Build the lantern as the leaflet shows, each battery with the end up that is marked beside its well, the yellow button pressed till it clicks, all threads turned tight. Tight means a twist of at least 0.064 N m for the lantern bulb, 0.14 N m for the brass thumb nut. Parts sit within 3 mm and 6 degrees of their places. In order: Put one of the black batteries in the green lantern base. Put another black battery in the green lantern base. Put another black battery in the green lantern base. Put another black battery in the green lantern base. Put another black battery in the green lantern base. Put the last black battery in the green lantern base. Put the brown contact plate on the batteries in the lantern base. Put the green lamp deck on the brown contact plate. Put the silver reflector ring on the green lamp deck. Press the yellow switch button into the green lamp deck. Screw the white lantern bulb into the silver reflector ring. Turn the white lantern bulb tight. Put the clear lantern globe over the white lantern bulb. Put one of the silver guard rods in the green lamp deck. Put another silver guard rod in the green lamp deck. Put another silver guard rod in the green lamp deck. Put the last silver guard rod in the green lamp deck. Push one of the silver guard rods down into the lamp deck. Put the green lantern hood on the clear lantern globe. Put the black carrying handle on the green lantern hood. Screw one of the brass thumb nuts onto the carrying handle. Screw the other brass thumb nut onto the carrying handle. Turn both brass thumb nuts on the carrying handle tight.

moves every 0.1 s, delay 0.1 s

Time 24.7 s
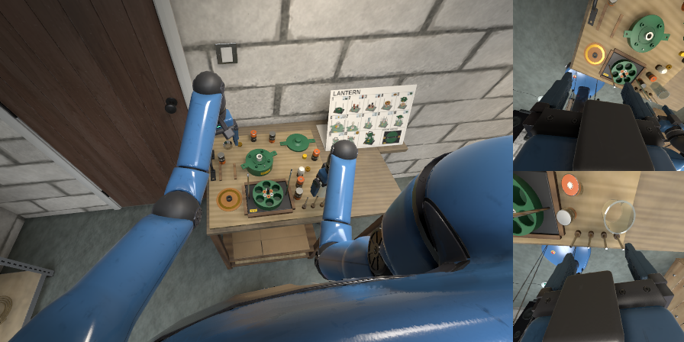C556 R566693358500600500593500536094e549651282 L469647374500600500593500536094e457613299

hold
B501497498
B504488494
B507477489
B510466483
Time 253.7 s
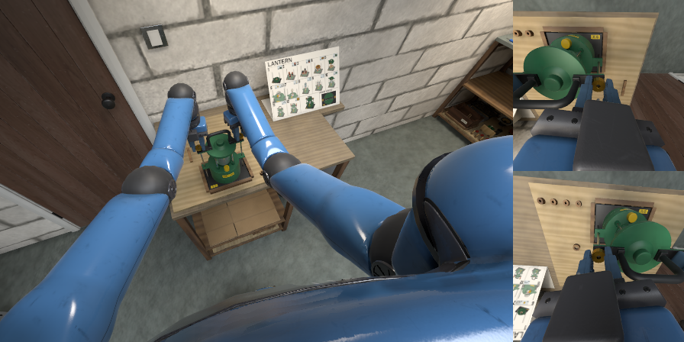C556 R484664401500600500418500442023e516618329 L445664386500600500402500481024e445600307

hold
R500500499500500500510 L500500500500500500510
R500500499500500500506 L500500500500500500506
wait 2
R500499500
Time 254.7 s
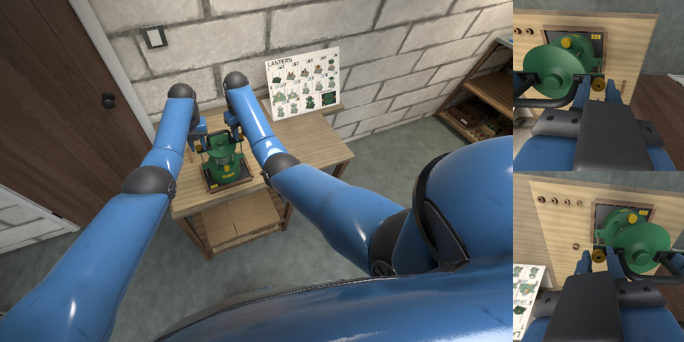C556 R484664401500600500423500436029e516618329 L445664386500600500404500474030e445600307

R500500500500443500500 L500500500500443500500
R500500500500441500500 L500499500500441500500
R500500499500441500500 L500499500500441500500
R500499499500442500500 L500500499500442500500
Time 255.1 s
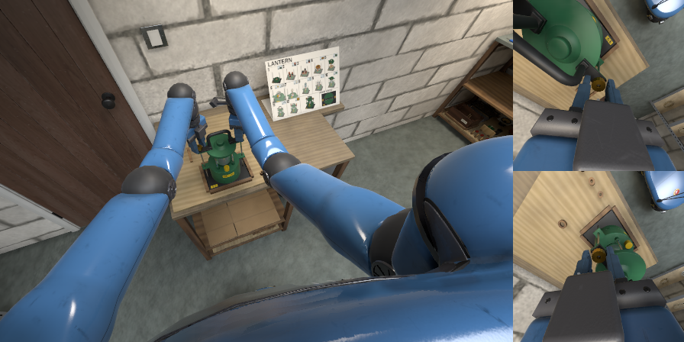C556 R484664401500600500497500400029e516618329 L445664386500600500456500410030e445600307

R500500499500441500500 L500500499500441500500
R500499500500441500500 L500500500500441500500
R501499500500441500500 L500499500500441500500
R501500500500441500500 L501499500500441500500
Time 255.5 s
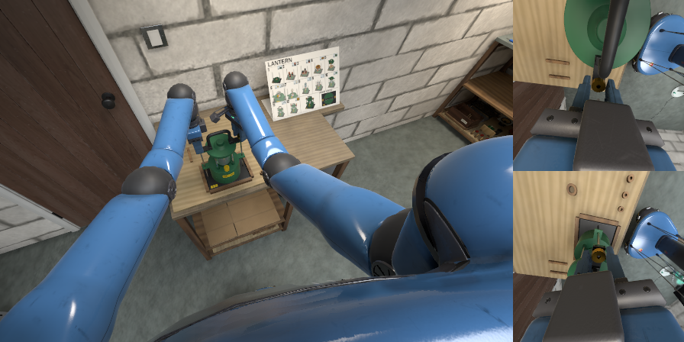C556 R484664401500600500583500444029e516618329 L445664386500600500553500415030e445601307

R500500500500442500500 L501500500500442500500
R500500500500441500500 L500499500500442500500
R500499499500441500500 L500499499500441500500
R500500499500442500500 L500500499500441500500
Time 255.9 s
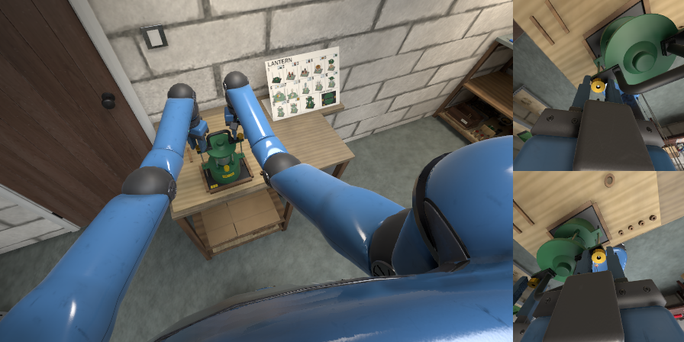C556 R484664401500600500598500519029e516618329 L445664386500600500597500476030e445601306

R500499500500441500500 L500500500500441500500
R500499500500441500500 L500499500500441500500
R500500500500441500500 L500499500500441500500
R500500499500441500500 L500500499500441500500
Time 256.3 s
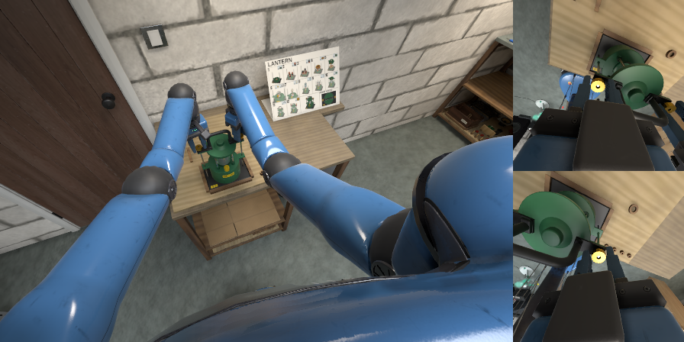C556 R484664401500600500547500588029e516618329 L445664386500600500579500561030e445600307

R500499499500442500500 L500500500500442500500
R500500499500442500500 L500500499500442500500
R500500500500441500500 L500499500500441500500
R500499500500441500500 L500500499500441500500
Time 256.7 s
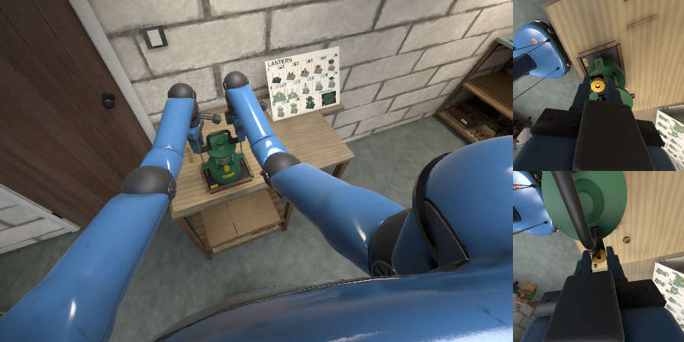C556 R484664401500600499451500587029e516617329 L445664386500600500491500600030e445600307

R500499500501441500500 L500499500500441500500
R500500499501441500500 L500500500500441500500
R500500499500441500500 L500499500501441500500
R500499500500445500500 L500500499500445500500
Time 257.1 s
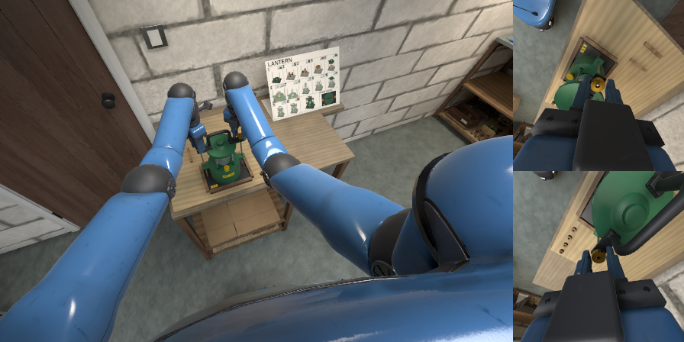C556 R484664401500600500401500516029e516618329 L445664387500600500416500555030e445600307

R500499500500466500500 L500500499500466500500
hold
hold
R500500500500500500500 L501499500500500500500
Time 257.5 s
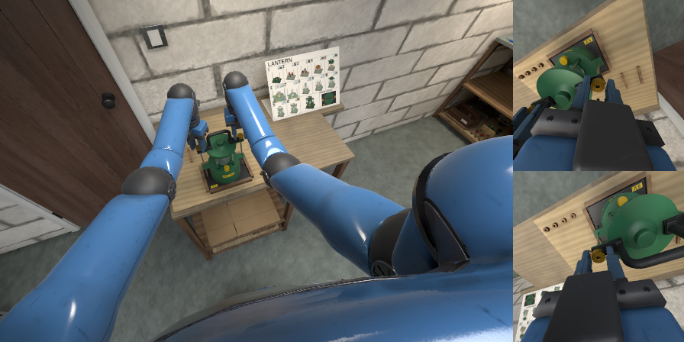C556 R484664401500600500401500486029e516618329 L445664386500600500404500528030e445601306

hold
hold
R501499499500500500488 L500500500500500500488
hold
R500500500
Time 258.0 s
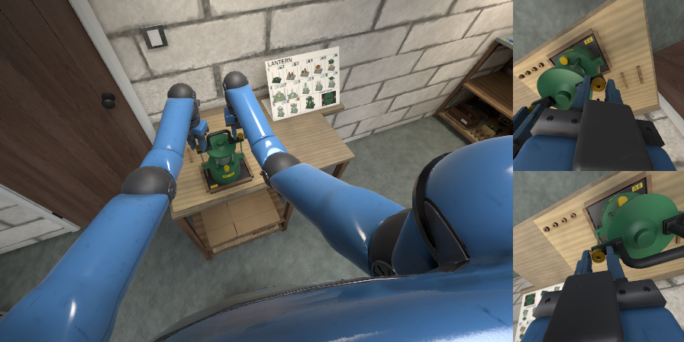C556 R484664401500600500401500485029e516618329 L445664387500600500404500527030e445600307

hold
hold
L500500499500500500494
R500500500500504500493 L500500499500505500500
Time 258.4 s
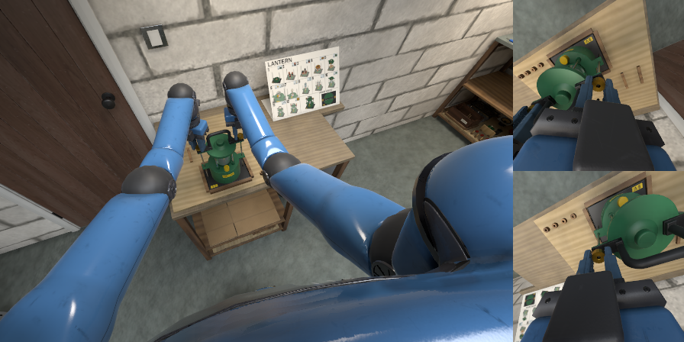C556 R484664401500600500401500485023e515618329 L445664387500600500404500527023e445600307

R500500500500525500504 L500500499500525500500
R500500500500547500500 L500500499500547500500
R500500500500557500500 L499500499500557500500
R500500500500559500500 L499500500500559500500
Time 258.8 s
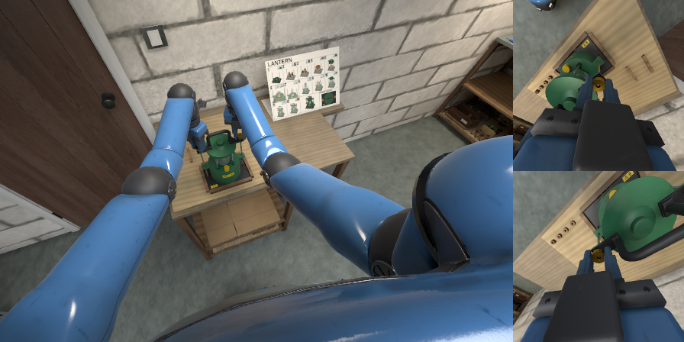C556 R484664401500600500402500522023e515618329 L445664387500600500420500560023e445601307

R500500500500559500500 L499500500500559501500
R501500500500559500500 L499500500500559501500
R501500500500559500500 L499500500500559500500
R501500500500559500500 L499500500500559500500
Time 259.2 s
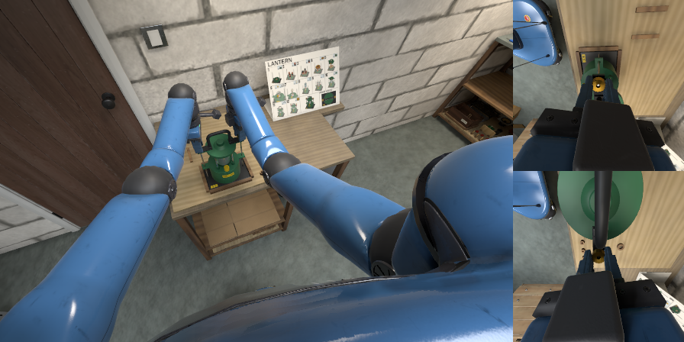C556 R483664401500600500456500590023e516618329 L445664386500600500497500600023e445600307

R500500500500558499500 L499500500500559500500
R500500499500559499500 L499500501500559500500
R500500499500559500500 L499500501500559500500
R500500499500559500500 L499500500501559500500
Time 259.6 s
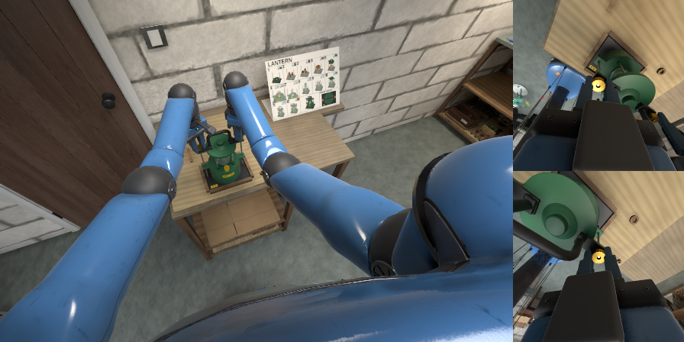C556 R484664401500600500542500591023e516618329 L445664386500600500576500565023e445600307

R500500499500559500500 L500500500501559500500
R500500499500559500500 L500500500500559500500
R500500499500559500500 L500500500500559500500
R500500499500558500500 L500500500500559500500
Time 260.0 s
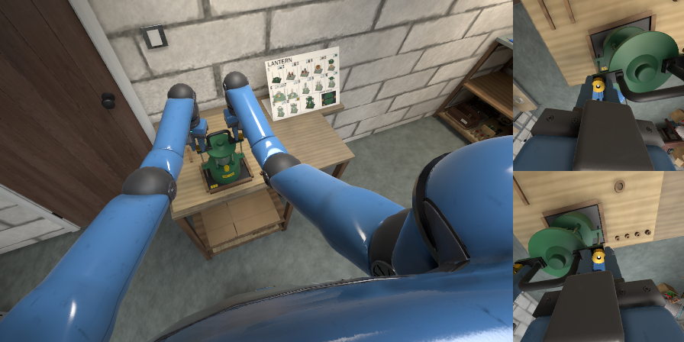C556 R484664401500600500599500512023e516618329 L445664386500600500595500470023e445601307

R500500499500558500500 L500500500500559500500
R500500499500559500500 L500500500500559500500
R500500499500559500500 L500500500500558500500
R500500499500559500500 L500500500500558500500
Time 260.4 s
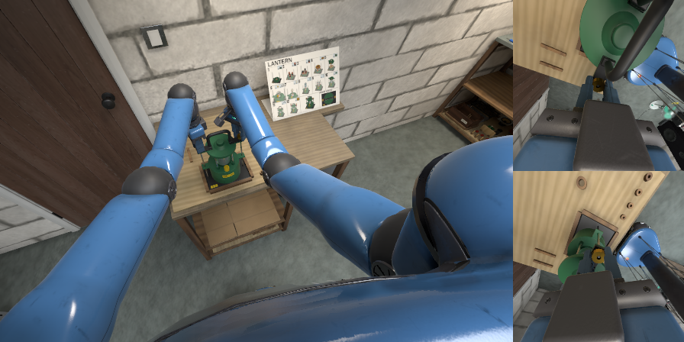C556 R484664401500600500572500431023e516618329 L445664386500600500537500407023e445601307

R500500499500559500500 L500500500500559500500
R500500499500559500500 L500500500500559500500
R500500499500559500500 L500500500500559500500
R500500499500558500500 L500500500500559500500
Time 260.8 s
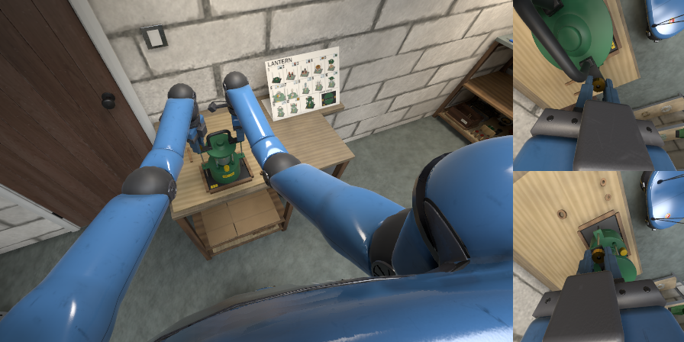C556 R484664401500600500502500400023e516618329 L445664386500600500461500408023e445601307

R500500500500559500500 L500500500500559500500
R500500500500555500500 L500500500500555500500
R500500500500534500500 L500500500500534500500
R500500500500512500500 L500500500500512500500
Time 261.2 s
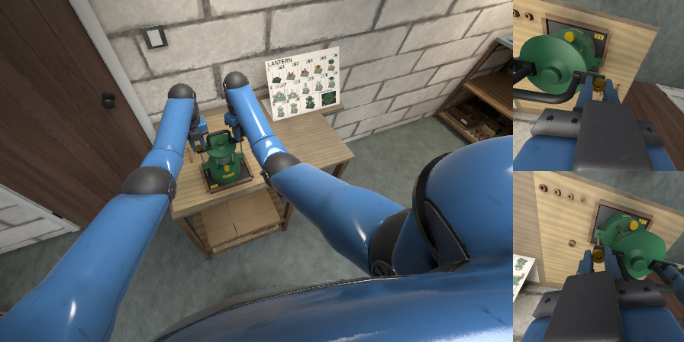C556 R484664401500600500425500434023e516618329 L445664386500600500404500471023e445600307

hold
hold
R500500500500500500510 L500500500500500500510
R500500500500500500506 L500500500500500500507
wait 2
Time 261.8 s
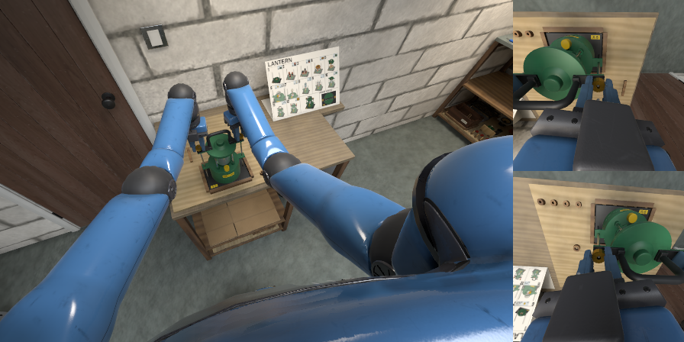C556 R484664401500600500418500442023e516618329 L445664386500600500402500481023e445600307

hold
hold
R500499499500496500500 L500499500500496500500
R500499499500475500500 L500499500500475500500
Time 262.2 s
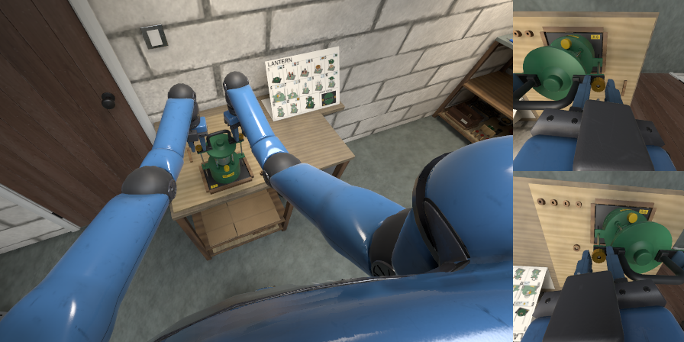C556 R484664401500600500419500442029e516618329 L445664386500600500402500480030e445600307

R500499500500453500500 L500499499500453500500
R500500500500443500500 L500500499500443500500
R500500500500442500500 L500500500500442500500
R500500499500441500500 L500500500500441500500
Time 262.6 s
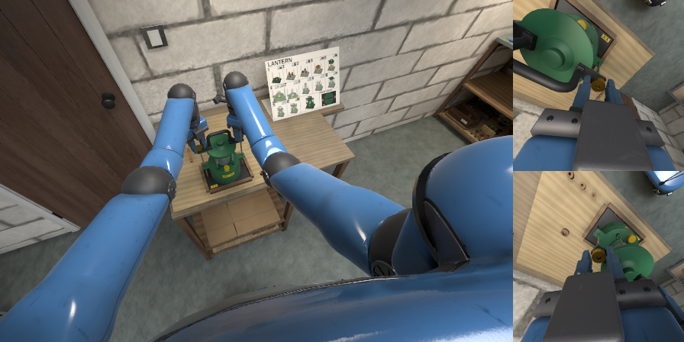C556 R484664401501600500486500401029e516618329 L445664386500600500446500416030e445600307

R500499500500441501500 L500499499500441500500
R500499500500441501500 L500500499500441500500
R500499500500441500500 L500500500500441500500
R500500499500441500500 L500499500500441500500
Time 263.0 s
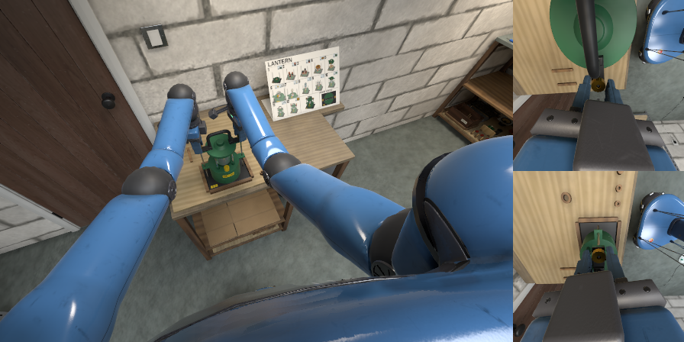C556 R484664401500600500569500427029e516618329 L445665386500600500532500405030e445601307

R500500499500442500500 L500499500500442500500
R500500500500442500500 L500500500500442500500
R500499500500441500500 L500499500500441500500
R500499500500441500500 L501499499500441500500
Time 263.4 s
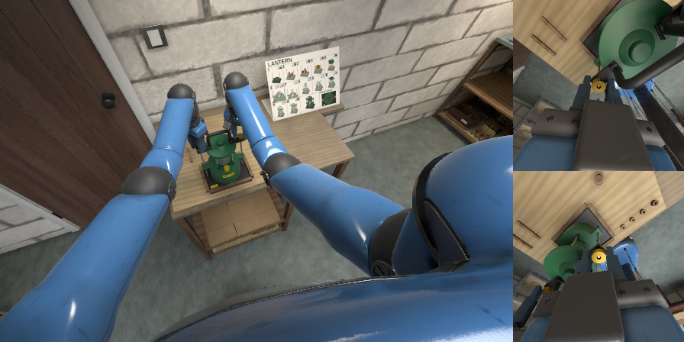C556 R484664401500600500600500508029e516618329 L445664387500600500594500466030e445601307

R500500499500441500500 L501500499500441500500
R500499499500441500500 L500500499500441500500
R500499500500441500500 L499499500500441500500
R500500500500441500500 L500499500500441500500
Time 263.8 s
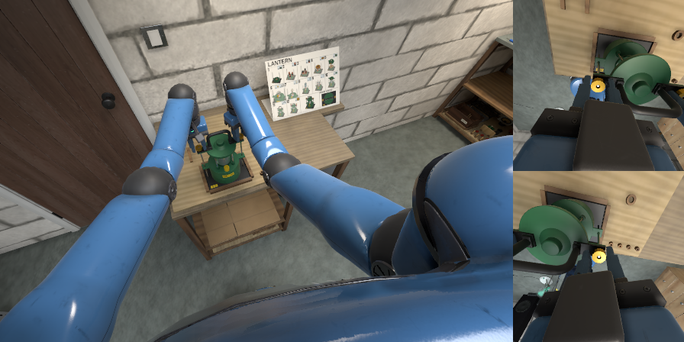C556 R484664401500600500565500576029e516618329 L445664386500600500591500542030e445601306

R500500500500442500500 L500500500500442500500
R501500499500442500500 L500500500500442500500
R501499500500441500500 L500500500500441500500
R500500500500441500500 L500499499500441500500
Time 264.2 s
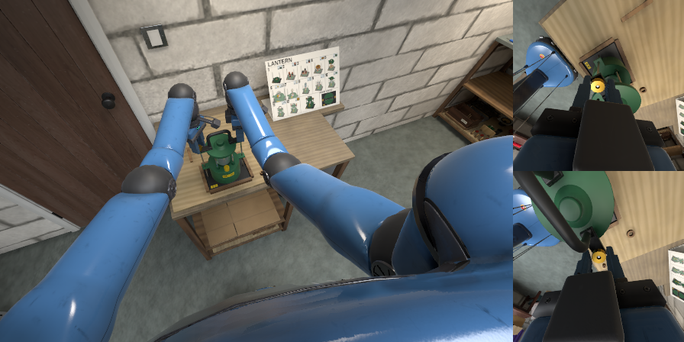C556 R484664401500600500482500598029e516618329 L445664387500600500524500597030e445600307

R500499500500441500500 L500499499500441500500
R500500499500441500500 L500500500501441500500
R500499499500441500500 L500500500501441500500
R500500499500442500500 L500500499500442500500
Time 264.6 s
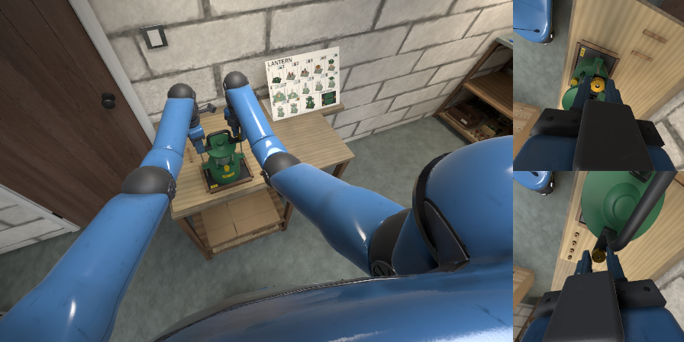C556 R484664401500600500412500547029e516617329 L445664387500600500439500579030e445600307

R500500500500446501500 L500499500500446500500
R500500500500466501500 L500499500500466500500
R500499500500488500500 L501500500500488500500
hold
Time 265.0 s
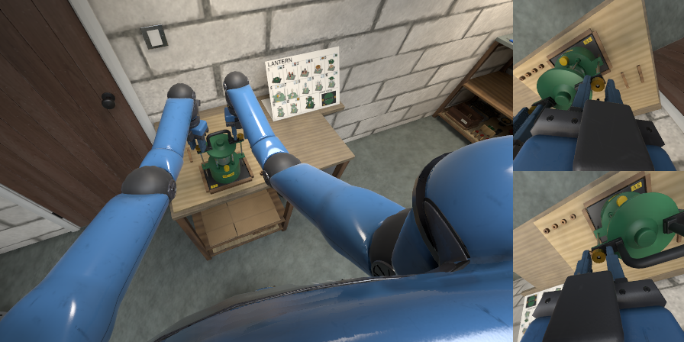C556 R484664401500600500401500486029e516618329 L445664387500600500404500528030e445600307

hold
R500500499500500500489 L500499499500500500489
hold
hold
hold
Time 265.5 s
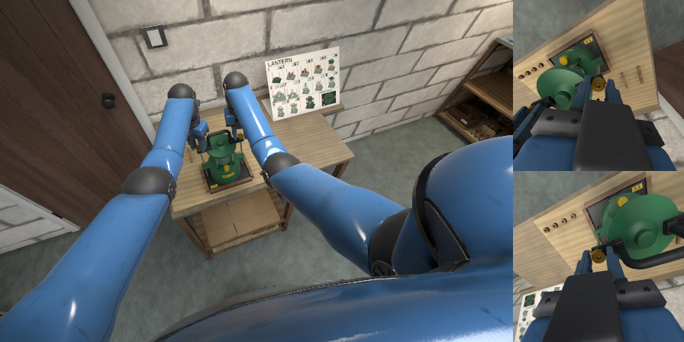C556 R484664401500600500401500485029e516618329 L445664386500600500404500527030e445601307

hold
hold
R500499500500500500494
hold
R500499500501504500500 L500500500500504500493
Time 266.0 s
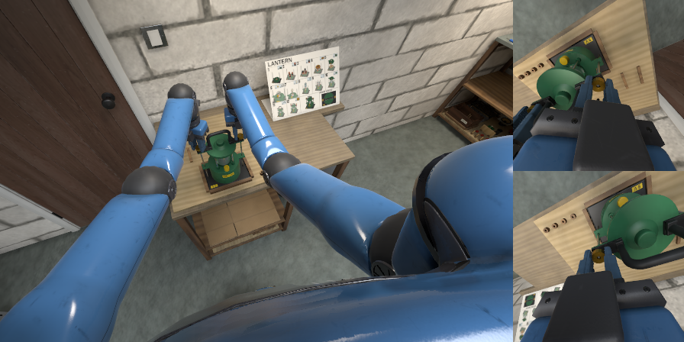C556 R484664401500600499401500485023e516618329 L445664386500600500404500528024e445601307

R500499500501525500500 L500500500500525500504
R500499500500547500500 L500500500500547500500
R500500500500557500500 L500500500500557500500
R500500500500559500500 L499500500500559500500
